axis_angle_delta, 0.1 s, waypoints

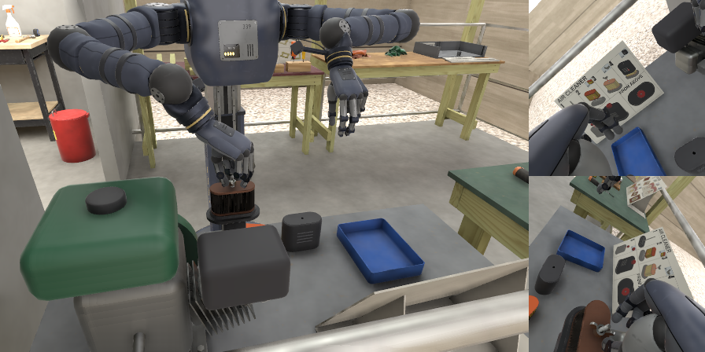R 613 -165 286, 0 1 -100, 44 90 0, 11, tips 15 28 125, 15 65 126, 7 44 74, -10 40 66, -21 39 59. L 530 122 343, 0 1 -100, -99 12 0, 54, tips 15 -12 124, 24 -81 125, 6 -81 125, -10 -40 66, -22 -39 60. Base. Camera 1202 -332 633, -82 32 -48, 36 93 2

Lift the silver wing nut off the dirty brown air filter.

right position: -0.4 -0.5 0.0; rotation: 0.05 0.12 0.99 1.0; gripper: 0.0; thumb: 0.2 1.6 -0.6; index: 0.4 -2.1 -0.7; middle: 0.0 0.0 -0.2; ring: 0.0 0.0 -0.2; little: 0.0 0.1 -0.2
left position: 0.0 0.0 -0.1; rotation: -0.72 0.67 0.17 0.5; gripper: 5.3; thumb: 0.0 0.0 0.0; middle: 0.0 0.0 0.0; ring: 0.0 0.0 0.0; little: 0.0 0.0 0.0
base: 0.0 0.0 0.0
